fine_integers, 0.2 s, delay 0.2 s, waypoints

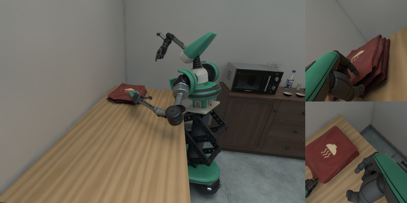R 461 36 1167, -22 64 -73, 76 -36 -54, 27, tips 15 18 124, 15 76 125, 6 43 74, -10 40 66, -21 39 59. L 444 320 855, 50 -35 -79, -67 43 -61, 13, tips 15 -26 125, 15 -66 126, 6 -43 74, -10 -40 66, -21 -39 60. Base. Camera -497 1199 1434, 59 -69 -42, -75 -66 4
46134,3579,116665,-21175,-11322,-1525,2716,1477,1772,12413,1517,7648,12541,640,4329,7396,-1015,4016,6563,-2125,3865,5943,44369,32047,85539,-12936,24049,-8261,1324,1475,-2645,12460,1495,-6599,12553,636,-4338,7407,-968,-4029,6618,-2127,-3881,5989,0,0,0

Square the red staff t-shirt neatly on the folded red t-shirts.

46167,3572,116661,-21172,-11321,-1519,2712,1486,1756,12414,1520,7654,12539,632,4329,7385,-970,4008,6525,-2094,3866,5939,45731,31118,85539,-12925,24191,-8115,1248,1527,-2708,12457,1490,-6574,12550,615,-4357,7298,-988,-4095,6511,-2084,-3891,5831,8,0,-7
